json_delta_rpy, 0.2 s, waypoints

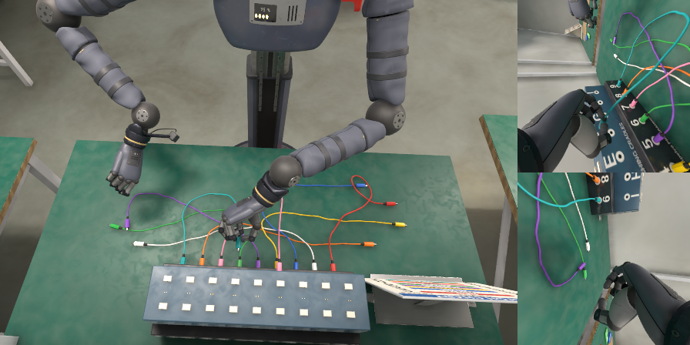R 367 -431 910, 16 -67 -72, 97 24 -1, 10, tips 17 29 106, 18 65 108, 7 43 74, -10 40 66, -21 39 60. L 548 -77 961, 69 -1 -73, 3 100 1, 2, tips 17 -35 107, 18 -58 108, 7 -45 62, -10 -44 55, -22 -42 50. Base. Camera 791 -37 1760, -49 1 -87, -2 100 2

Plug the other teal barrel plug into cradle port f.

{"right": {"position": {"x": 0.0, "y": -0.2, "z": -0.2}, "thumb": {"thumb_x": 0.0, "thumb_y": -0.2, "thumb_z": 0.8}, "middle": {"middle_x": 0.0, "middle_y": 0.0, "middle_z": 0.1}, "ring": {"ring_x": 0.0, "ring_y": -0.3, "ring_z": -0.8}, "little": {"little_x": 0.2, "little_y": 0.3, "little_z": 0.1}}, "left": {"position": {"x": 0.4, "y": -0.5, "z": -1.3}, "grip": 0.00, "thumb": {"thumb_x": 1.4, "thumb_y": -11.8, "thumb_z": -6.5}, "index": {"index_x": 2.2, "index_y": 10.5, "index_z": -6.5}, "middle": {"middle_x": 0.0, "middle_y": 0.2, "middle_z": 0.5}, "ring": {"ring_x": 0.1, "ring_y": 0.1, "ring_z": 0.0}, "little": {"little_x": 0.4, "little_y": 0.7, "little_z": 0.7}}, "base": {"forward": -0.1, "left": 0.0, "turn_left": 0.0}}
